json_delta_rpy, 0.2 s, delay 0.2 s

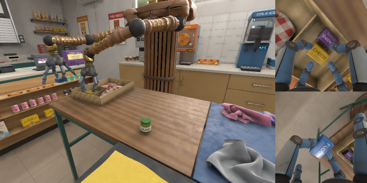R 783 -451 148, -3 0 -100, -6 100 0, 40, tips 0 -30 178, 128 0 172, 0 30 179, -121 0 176. L 681 -243 63, 20 1 -98, 98 6 20, 78, tips 0 48 179, 49 0 179, 0 -49 179, -49 0 179. Base. Camera 1230 616 391, -77 -53 -36, -57 82 -2

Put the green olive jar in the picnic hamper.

{"right": {"grip": 0.13}, "left": {"position": {"x": 1.9, "y": 5.5, "z": 20.3}, "rotation": {"roll": 0.0, "pitch": 1.5, "yaw": 0.0}}}
